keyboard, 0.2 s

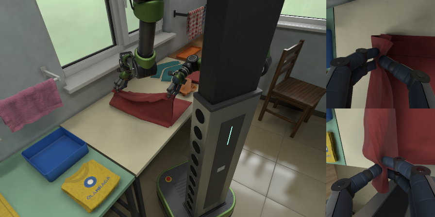R 19 646 928, -48 83 -30, 49 53 69, 0, tips 0 -5 141, 12 10 145, -12 10 145. L -322 719 1121, -52 79 -32, 47 58 67, 0, tips 0 5 141, 12 -10 145, -12 -9 145. Base. Camera 979, -2 62 78, 100 3 0

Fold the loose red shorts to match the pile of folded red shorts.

R> a8 s13 L> a8 s13 B 7 -13 -0.1
